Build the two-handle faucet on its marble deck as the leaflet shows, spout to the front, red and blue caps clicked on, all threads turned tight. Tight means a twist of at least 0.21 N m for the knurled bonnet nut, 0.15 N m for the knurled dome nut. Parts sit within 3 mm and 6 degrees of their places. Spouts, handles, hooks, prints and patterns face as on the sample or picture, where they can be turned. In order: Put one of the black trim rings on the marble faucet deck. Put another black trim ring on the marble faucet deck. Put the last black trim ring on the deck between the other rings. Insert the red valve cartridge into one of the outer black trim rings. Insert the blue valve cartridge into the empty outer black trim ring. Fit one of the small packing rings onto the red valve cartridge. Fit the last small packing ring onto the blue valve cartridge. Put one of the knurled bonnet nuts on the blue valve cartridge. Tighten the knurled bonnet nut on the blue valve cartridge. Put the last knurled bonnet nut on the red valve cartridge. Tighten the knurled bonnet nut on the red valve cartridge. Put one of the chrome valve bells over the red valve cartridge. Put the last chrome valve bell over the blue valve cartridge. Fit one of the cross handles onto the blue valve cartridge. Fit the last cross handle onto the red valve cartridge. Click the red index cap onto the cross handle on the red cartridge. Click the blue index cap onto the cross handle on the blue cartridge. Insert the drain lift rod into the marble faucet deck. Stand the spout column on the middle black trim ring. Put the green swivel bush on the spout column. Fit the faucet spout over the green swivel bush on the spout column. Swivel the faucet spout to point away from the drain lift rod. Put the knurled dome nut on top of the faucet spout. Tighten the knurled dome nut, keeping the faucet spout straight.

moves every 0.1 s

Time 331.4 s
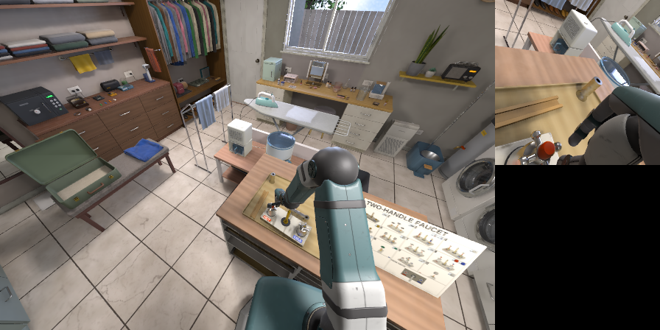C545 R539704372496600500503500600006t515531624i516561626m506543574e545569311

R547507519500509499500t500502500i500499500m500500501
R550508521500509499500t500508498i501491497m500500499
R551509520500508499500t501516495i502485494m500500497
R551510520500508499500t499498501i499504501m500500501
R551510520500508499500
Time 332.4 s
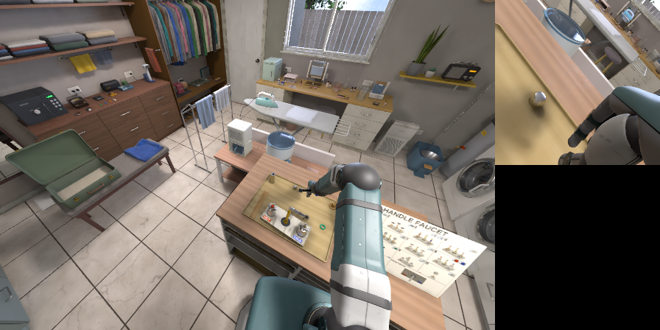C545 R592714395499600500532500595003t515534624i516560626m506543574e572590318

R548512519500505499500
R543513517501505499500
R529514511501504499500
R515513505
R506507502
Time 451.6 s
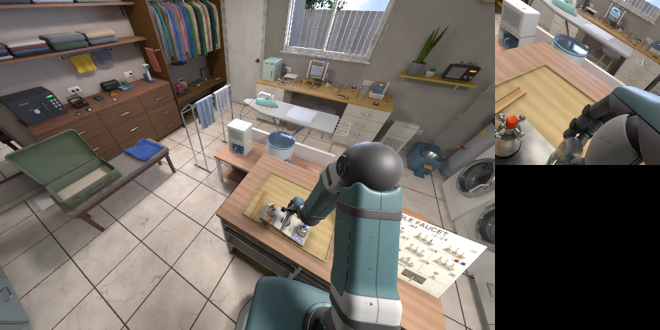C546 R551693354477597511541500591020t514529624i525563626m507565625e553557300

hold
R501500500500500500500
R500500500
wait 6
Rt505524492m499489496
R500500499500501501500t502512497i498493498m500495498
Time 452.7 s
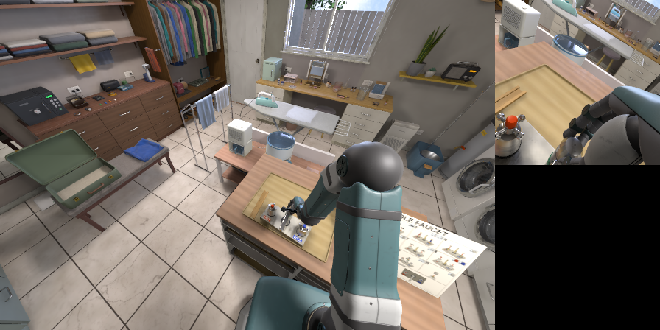C545 R551693354477597510541500591020t515529624i525562626m506564625e553557300

R500500498500502502500t500499500i500501500m501500500
R501500498501503502500t500497500i500502500m500502500
R501500498501503502500t500495500i500504500m500504500
R500500499501502502500t500490500i500513499m499510500
Rt500492500i500513498m500511500
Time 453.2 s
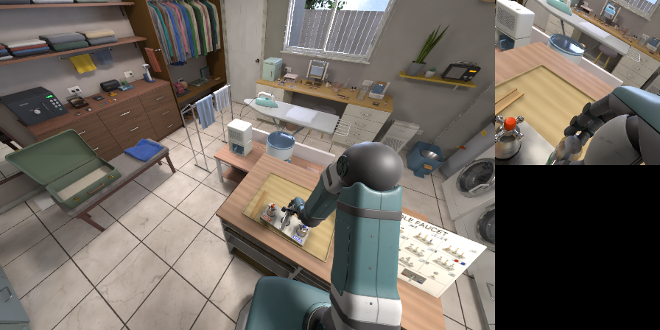C545 R551693354474596513544500590031t515523624i525569626m506569625e553558301

Rt500495500i499508499m500506500
Ri499501500m500501500
R500499500t500494500i499504500m500504500
R500493500t501491500i499507500m500508500
R500487500m500508500
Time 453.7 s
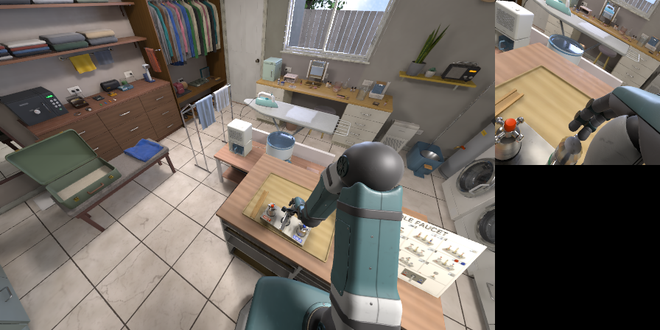C546 R551692354474596513545500589050t515514624i524580625m506579625e553557299

R498481497499497498500
R496477495499493495500t500498500
R494478494499489492500
R493482492498486491500
R491485490498485490500
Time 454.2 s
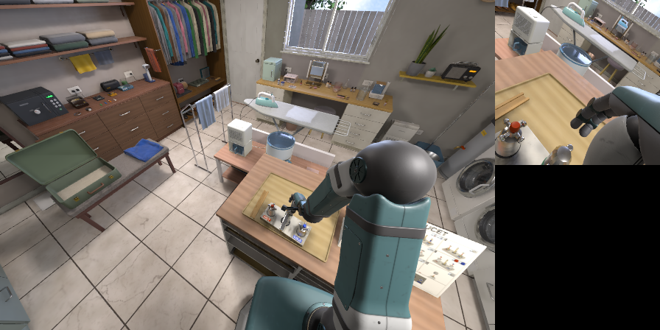C545 R549681351483598508530498595059t515509624i523584625m506584625e551548289

R489487488499485490500
R489494487499485491500
R489502487498485491500
R490510491499484490500
R492516493499485490500
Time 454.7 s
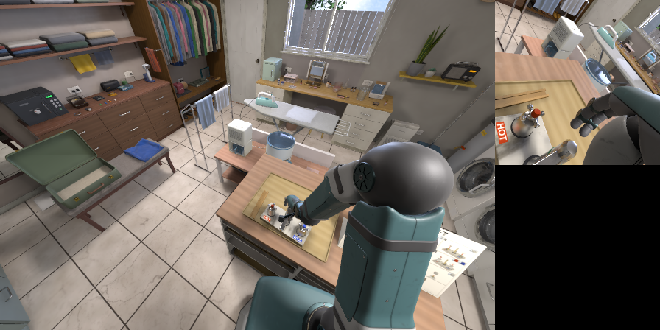C545 R545680344500600504501496600060t515509624i523584625m506584625e548545285

R494520495499486490500
R496521497499486491500
R497523498499488492500
R498525499500491494500
R499522500500495497500
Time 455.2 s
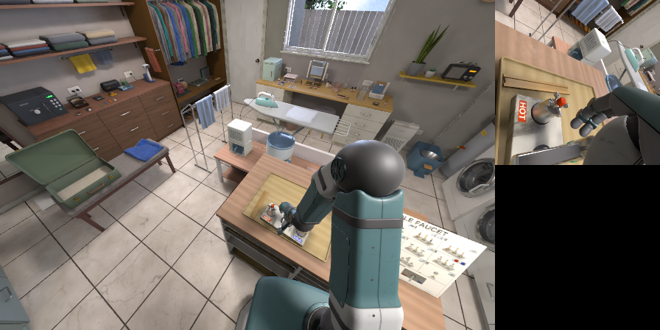C545 R543692343516599504477500597060t515509624i523584625m506584625e546553296

R499517500500498499500
R496510501500499500500
R492505503500498500500
R491502504500498500500
R492500503500498500500
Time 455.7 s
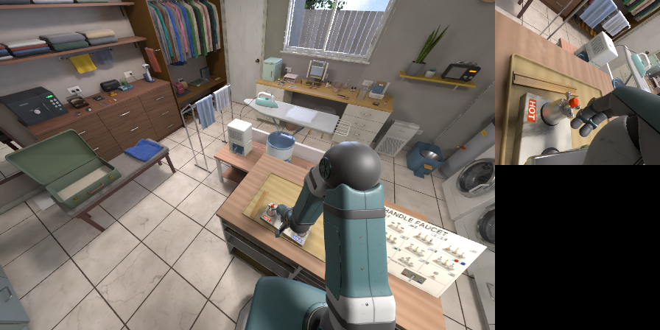C545 R541697344516599504473500596061t514508624i523584625m506584625e544558301

hold
hold
hold
R498500501500500500500t504504501
R497500501t505504501
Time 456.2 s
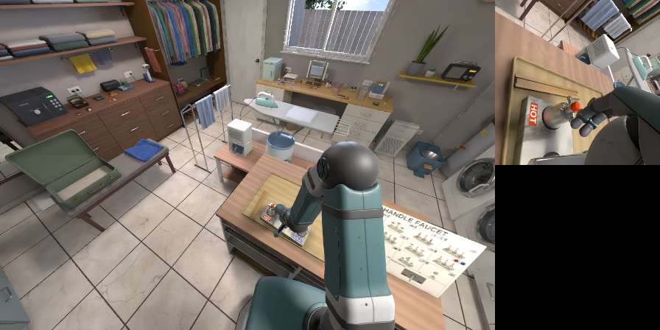C545 R539697344516599505471500596062t513507624i523584625m506584625e543558301

R497499502500500500500t505504501
R498499502t505505500
R498500502500500500500t505505500
Rt505505500
Rt505505500
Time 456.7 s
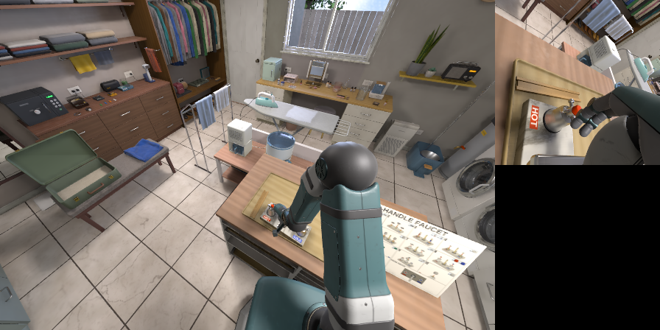C545 R538697345516599505470501596061t514508624i523584625m506584625e542558301

Rt506505500
hold
Rt506505500
R500499501t502502500i500495500m500495500
R502494500t500501500
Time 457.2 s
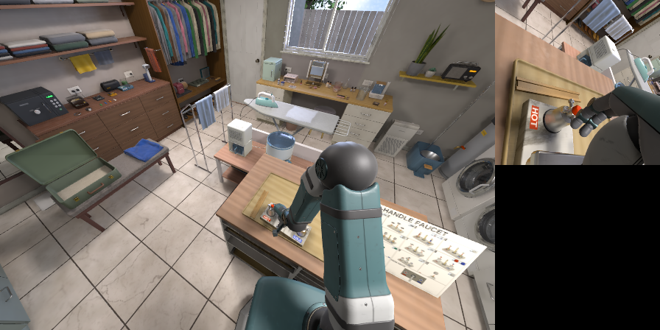C545 R538697345516599505470501596059t516509624i523583625m506583625e542558301

R506489501501502500500t499500500i500495500m500495500
R515481508501504500500i500495500m500495500
R523478516500506500500t500507500i500498500m500498500
R527486522499507500500t501517498i500494499m500494498
R526498522500507500500t500504500i500499500m500499500
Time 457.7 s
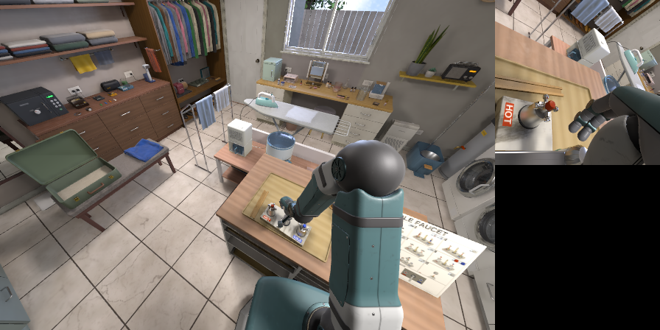C545 R546689351517599504478500598046t516515624i523576625m506576625e547553296

R517508514500504500500t500501500i500499500
R506513504t499498500
R502509500i500501500
Rt500501500
hold
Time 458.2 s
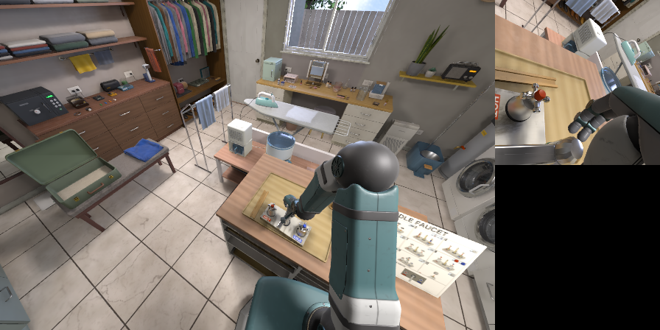C545 R551693354517599503482500598043t515518624i524576625m506576625e550556299

R500500499
hold
Rt500506500i500497500m500497500
Rt500500501i501500500m500500501
Rt500508499i500496500m500496499
Rt500498500i500501500m500501500
Ri499500500
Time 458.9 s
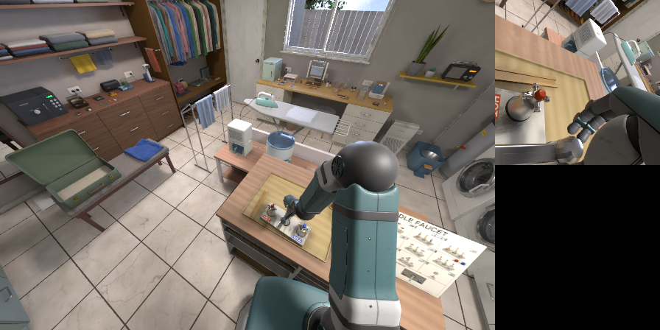C545 R550693354517599503482500598035t515523624i524573625m506573625e550556299

Ri500501500
Rt500504500i500496500m500495500
Rt500505500m500495500
Ri500496500m500495500
Rt500504500i500496500m500495500
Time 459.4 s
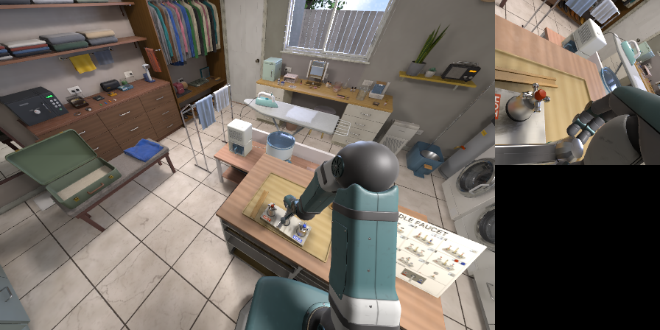C545 R550693354517599503482500598031t515524624i524571625m506570625e550556299

Rt500503500i500496500m500495500
Rt500503500i500496500m500495500
Rt500504500i500496500m500495500
Rt500499500i500496500m500500499
Rt500501500i500499500m500499499
Rt501515496i499494498m500492497
Rt503530489i498487495m499485494
Rt504538483i497482493m499481492
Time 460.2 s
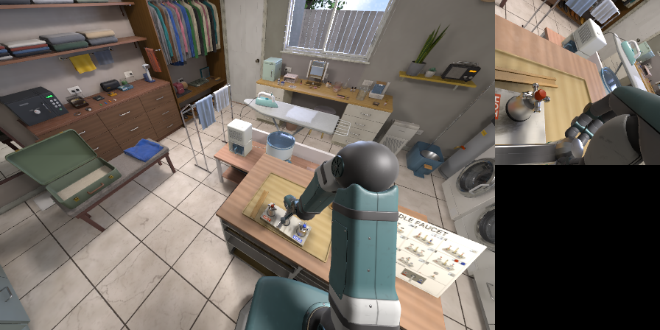C545 R550693354517599503482500598020t516529624i523565625m506565625e550556299

Rm499481491
Ri498482493
Rm499481491
hold
Rt503533485i497483494m500482492
Rt501526490i497487496m501486494
R501499500500501501500t501525491
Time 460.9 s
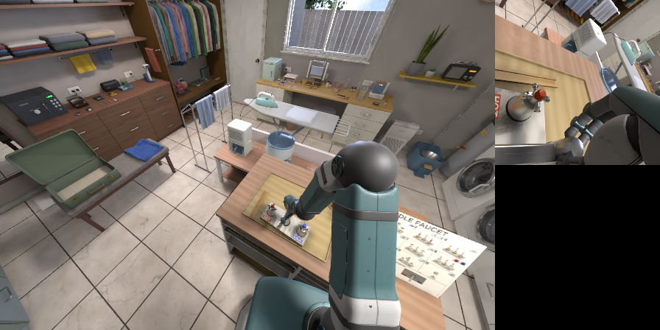C545 R550693354517599503482500598020t516529624i524564625m506564625e549556299

R501499500500506504500i498487496
R501500500499511507500m499486494
R502500500499513509500
R502499500500513509500t502527490
R502499500500513509500t504529488i497486495m500485493
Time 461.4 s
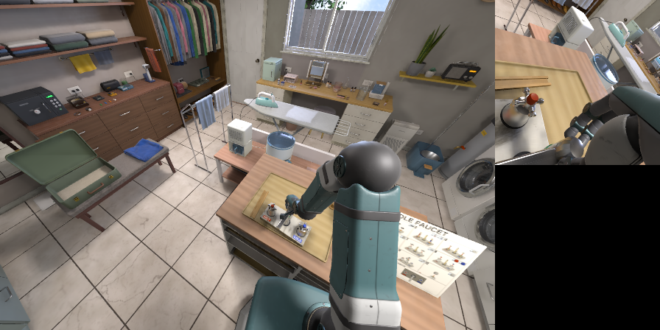C545 R551693354504600500500500600020t513529624i524564625m505564625e551556299

R503500500501513509500t506533486i497485495m500483493
R503500499501514509500t508536484i497484494m500481492
R503499499501514509500t508536483
R503500499502513509500t509536483i497483493m499480491
R502500499502512509500
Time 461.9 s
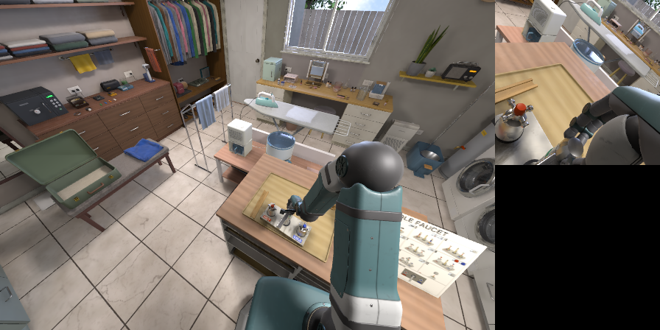C545 R551693354488599504525500597019t511530623i525563625m507565625e552557300

R502500499501508506500
hold
Rt511536483
hold
R501500500500500500500
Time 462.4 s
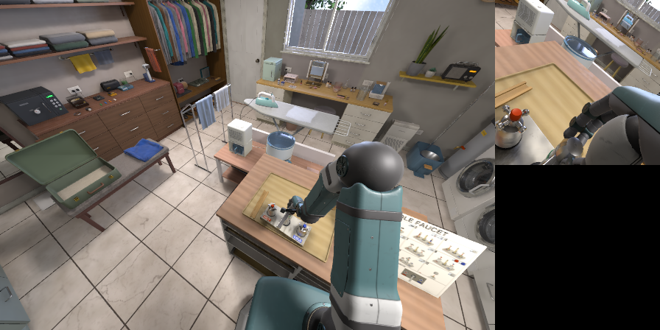C545 R551693354483598506532500595019t512530624i525563625m507565625e552557300

hold
Rt512536483
hold
Rt510532486i496485494m498483492
R500500500500501501500t504514496i498494498m499493497
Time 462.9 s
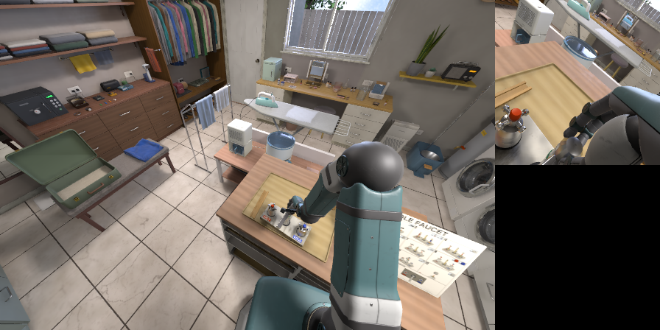C545 R551693354483598506531500595019t514530624i525563625m507564625e552557300

Rt498500500i500501500m500501500
R501500499500502502500t499497500i501503500m501503501
R501500499500503502500t499496500i501504500m501505501
R501500500501503502500t501489500i500511500m500511500
Rt502491500i499511500
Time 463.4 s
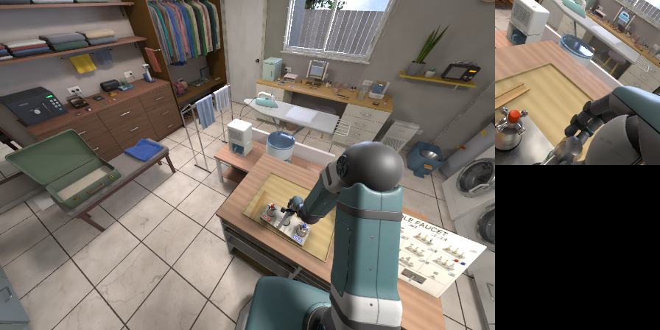C545 R551693354481598507535500594030t512524624i526569625m507570626e552557300

R500500500500500500500t502494500i499506500m499505499
Rt502499500i499501500
Rm500499500
R500499501499495497500
R499499501498489493500
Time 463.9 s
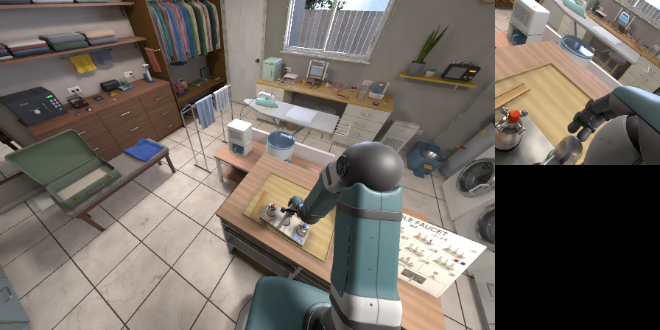C545 R551693354482598506533500594041t515519624i524575625m506575625e552557300

R498500501497486491500m500499500
R498500500497486490500
R498500500498486490500
R498500500499486490500
R498500500500486490500
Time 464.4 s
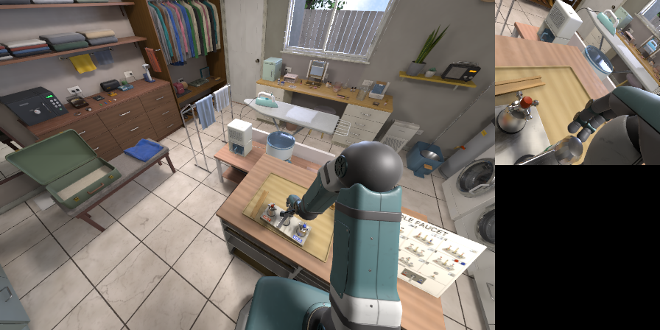C545 R551693354500600500507500600041t515519624i524575625m507575625e551556299

R498500500500486490500
R498500500500486490500
R498500500501486491500
R498500500501491494500
hold
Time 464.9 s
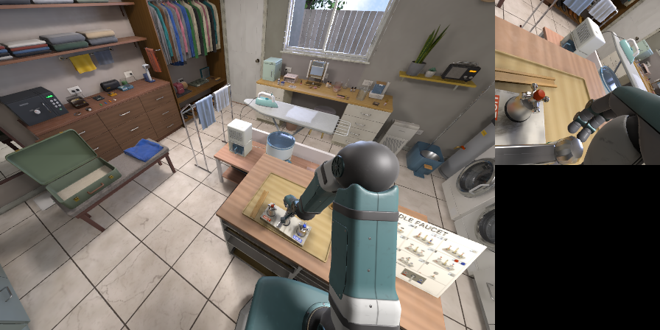C545 R551693354516599503483500598041t515519624i524575625m507575625e550556299

hold
R501500499500500500500t500503500i500497500m500497500
Rt500504500i500496500m500495500
R500499499i500496500
Rt500504500i500496500m500495500
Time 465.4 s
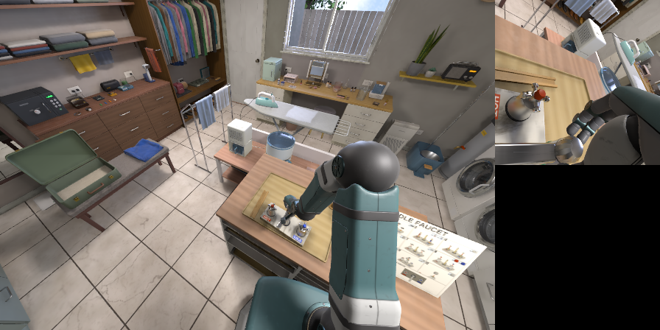C545 R551693354517599503482500598033t515522624i524571625m507570625e550556299

Ri500496500m500495500
Rt500503500i500496500m500495500
Rt500503500i500496500m500495500
R500500500500501501500t500504500i500496500m500501500
R501500500499505504500i500496500
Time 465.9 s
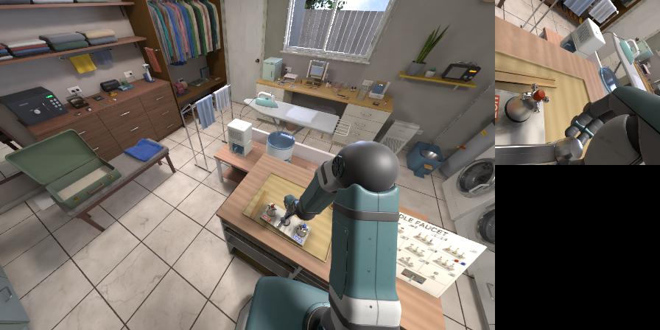C545 R550693354515599503484500599024t515527624i524566625m507567626e550556299

R502500499499510507500t500504500i499501500
R502500500499513509500t501500500i499499500m500499500
R502500500500514509500t502513496i498492497m499491497
R503500500500514509500t503527490i498483495m499484494
R503500500501513509500t503529489
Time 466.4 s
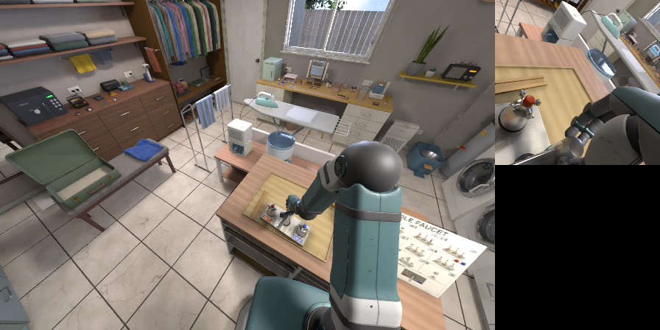C546 R551693354499600500508500600021t514529624i524564625m506566625e551556299

R503500499501513509500i497484495m499485494
R503500499501513509500t505532486i497484494m499484493
R503500499502513509500t506535484i496482493m499482492
R503500499503513508500t507535484i497481493
R503500499502508505500t508534484
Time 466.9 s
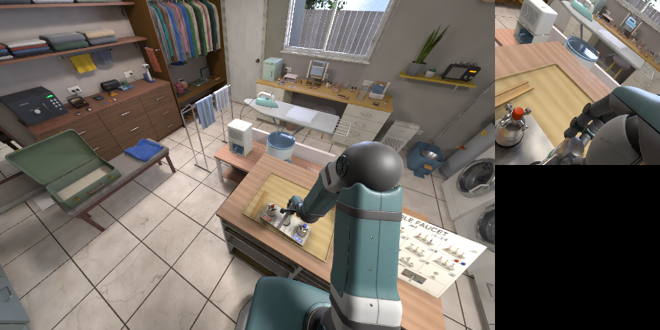C545 R551693354484598506531500595019t511531623i525563625m505565625e552557300

R503500499500503502500
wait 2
R501500500
hold
Rt510534484
hold
R501500500
hold
Rt511534484i495481492
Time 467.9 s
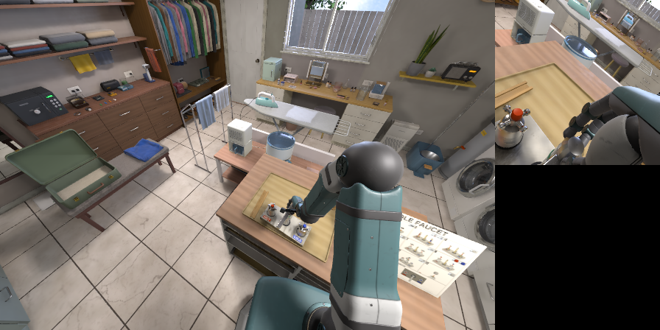C545 R551693354483598506532500595018t512531623i526563625m505566625e552557300

hold
Rt511533485i496482492
Rt505517495i498491497m501492497
R502500499500501501500t499500500i501500500m501500500
R502500499501503502500t499498500i500502500m500503500
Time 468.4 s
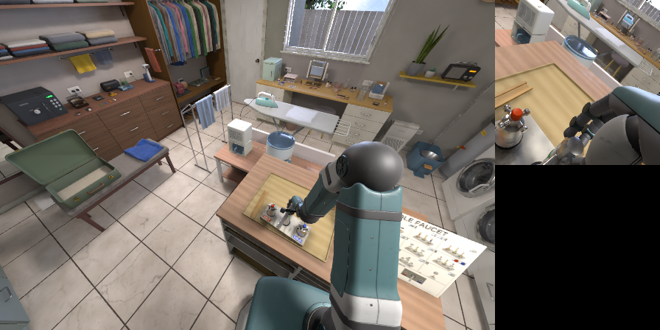C545 R551693354483598506532500595020t512530624i525564625m505566625e552557300

R502500499501503502500t500496500i500504500m499504500
R502500500500502502500t501489500i500510500m499510500
R501500500500501501500t503488500i499510499m501509500
Rt503493501i499507500m501504501
Ri499502500m502500500
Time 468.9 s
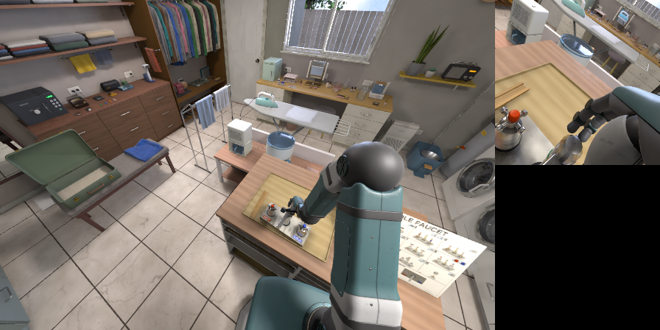C545 R551693354481598507535500594042t514518624i525575625m505576625e552557300

hold
R500499501499496498500i499499500
R499499502498491493500
R498500502498487491500
R498500501498486490500
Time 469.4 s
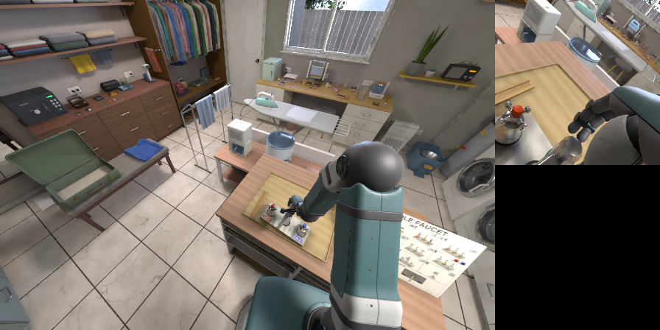C545 R551693354488599503524500597041t515519625i524575625m507575625e552557300

R498500500498486490500
R498500500498486490500
R498500500499486490500
R498500500500486490500
R498500500501486490500
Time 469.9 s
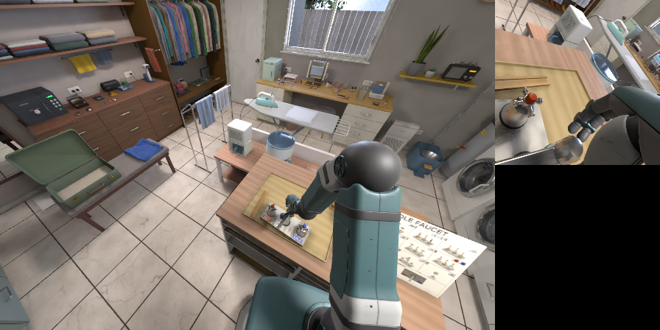C545 R551693354507600500497500600041t515519625i524575625m507575625e550556299

R498500499501486490500
R498500499501490493500
R499500500500496497500
hold
R500500500500500500500
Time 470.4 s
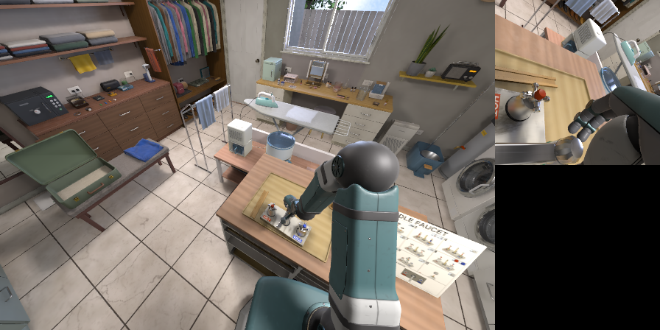C545 R551693354517599503482500598041t515519625i524575625m507575625e550556299

hold
Rt500502500i500499500m500499500
Rt500505500i500495500m500495500
Rt500505500
Rt500505500i500495500m500495500
Rt500505500i500495500m500495500
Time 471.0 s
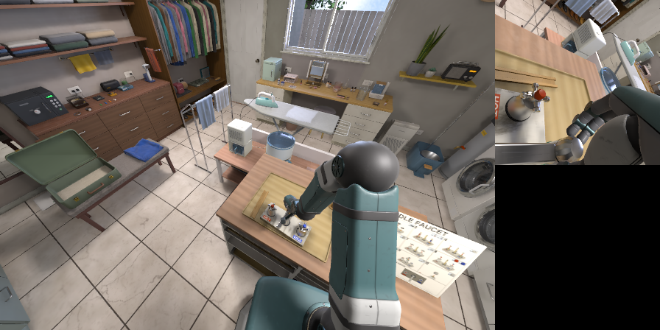C545 R551693354517599503482500598030t515524625i524570625m507569625e550556299

Rt500505500i500495500m500495500
Rt500505500i500495500m500495500
Rt500505500i500495500m500495500
Rt501508498i500496499m500497499
R500500500500503503500t502523492i498490497m499490496
R501500500499509506500t504536484i497483494m499484492
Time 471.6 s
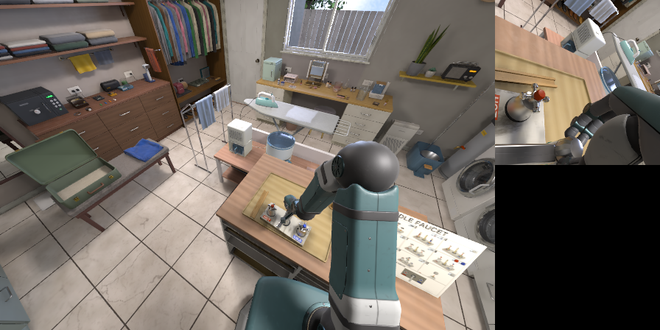C545 R550693354515599503484500599021t515529624i524565625m506565625e550556299

R501499500499512509500t505537482i497482493m499482491
R502499501500513509500t506538482i497480493m499480491
R502499500500514509500
R503499500500514509500t509537482
R503499500501514509500
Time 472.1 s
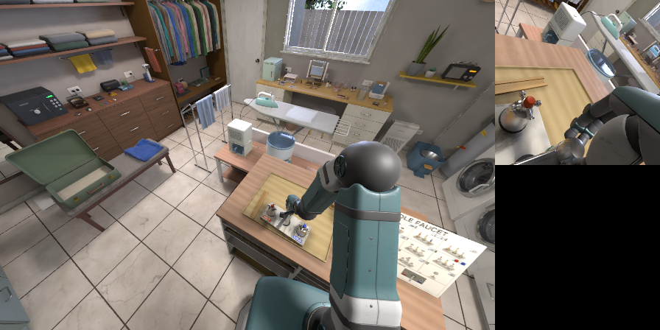C545 R550693354499600500508500600019t510530624i524563625m506565625e551556299

R503499499501514509500
R503500499502513509500
R503500499502513509500t512537482
R503500499501510507500
hold
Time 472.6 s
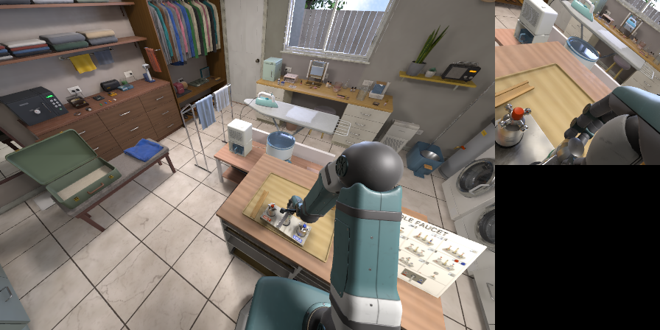C545 R551693354484599505530500595019t510530624i524563625m506565625e552557300

R502499499500502501500
Rt513538482
R501500500500500500500
hold
Rt514538482i497481492
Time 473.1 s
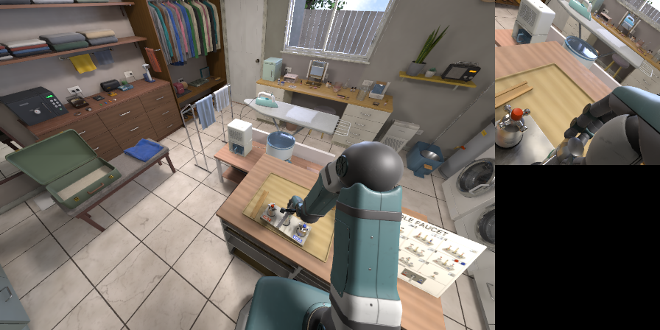C545 R551693354483598506531500595019t511530624i524563625m506565625e552557300

hold
hold
R501500500500502501500t508522492i498489496m499488495
R501499499500503502500t500502500i499499500m500499500
R502499499501503502500t499498500i499502500m500502500
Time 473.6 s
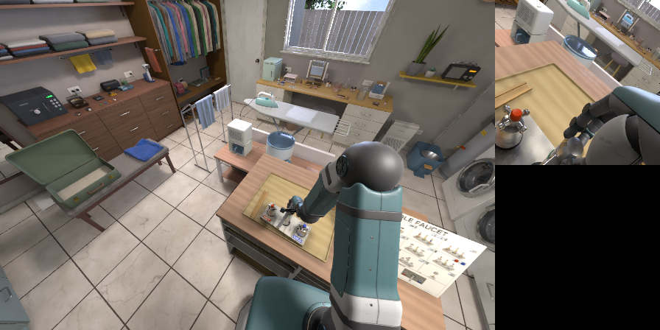C546 R551693354482598506533500595021t510529624i525564626m506566625e552557300

R502500499501504502500t500496500i499504500m500504500
Rt502491500i500509500m500509500
R501500500500501501500t504488500i500511499m500512500
Rt503492500i500508499m500506500
Rt502497500i499503500m500501500
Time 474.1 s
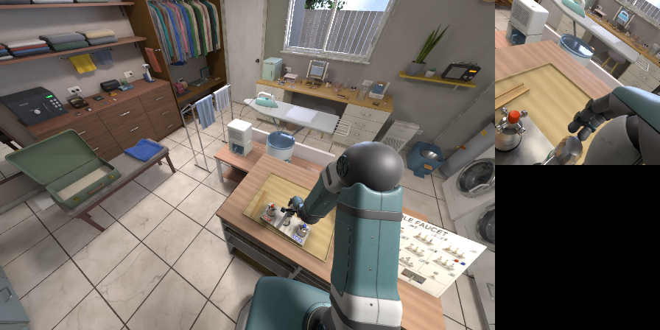C545 R551693354480598507535500594044t514518624i524576625m506577625e553557300

R500500500500499499500t501501500i500499500
R499500501499494496500t501501500m500498500
R499499501498489492500i500499500
R499499501497487491500
R498500501498486490500
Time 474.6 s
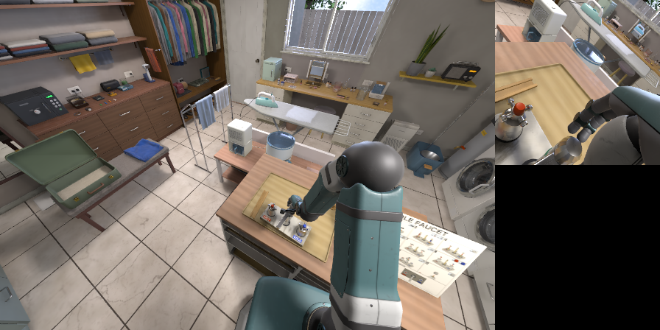C545 R551693354491600502520500598041t514519624i524575625m506575625e552556299

R498500500498485490500
R498500500499486490500
R498500500500486491500
R498500500500486490500
R498500500500486490500
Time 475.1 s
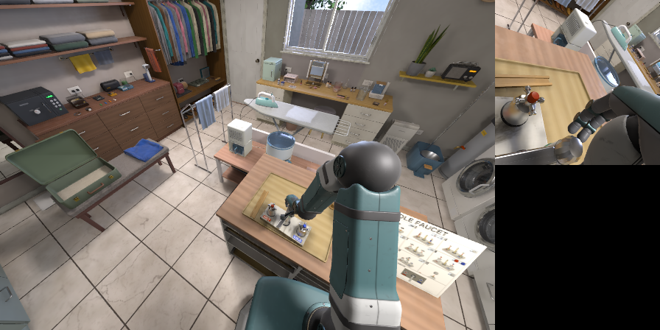C545 R551693354510599501492500600041t515519624i524575625m506575625e550556299

R498500500501487491500
R498500499501492494500
hold
R500500500
hold
Rt501504500i500495500m500495500
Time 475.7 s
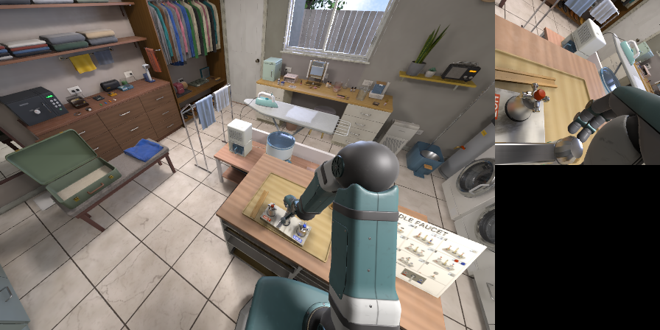C545 R551693354517599503482500598041t515519624i524575625m506574625e550556299

R500500500500500500500
Rt500504500i500495500m500495500
Rt500504500i500495500m500495500
Ri500495500m500495500
Rt500504500i500495500m500495500
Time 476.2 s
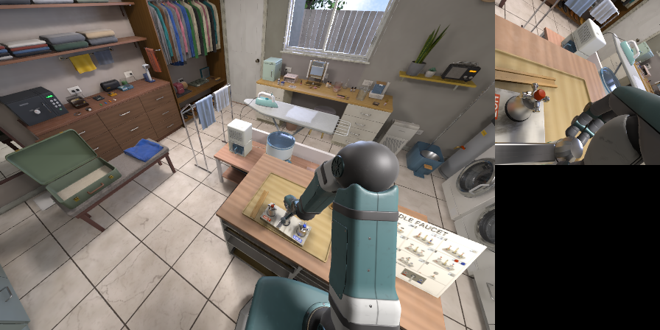C545 R551693354517599503482500598026t515525624i524566625m506566625e550556299

Rt500504500i500495500m500495500
Rt500504500i500499500m501500500
Rt500505499i499497499m500497499
R500500499t502520494i498490497m499490496
Rt504533487i497482494m499482492
Rt504536484i497480493m499481491
Rt504536484i497479492m499480491
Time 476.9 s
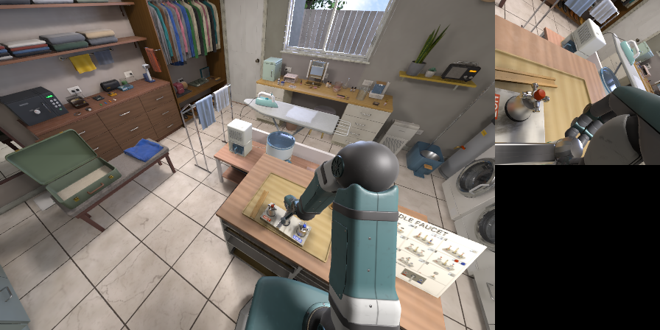C545 R551693354517599503482500598020t516529624i523564625m506563625e550556299

Rm499481491
hold
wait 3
R500499500500501501500
R501499500499505504500
R501499500499510507500
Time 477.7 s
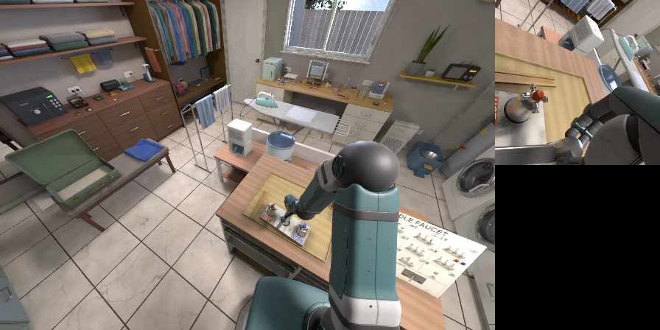C545 R551693354513599501488500599019t515529624i523564625m505563625e550556299

R502499500500513509500
R502499500500514509500
R503499500500514509500
R503500499500514509500
R503500499501513509500
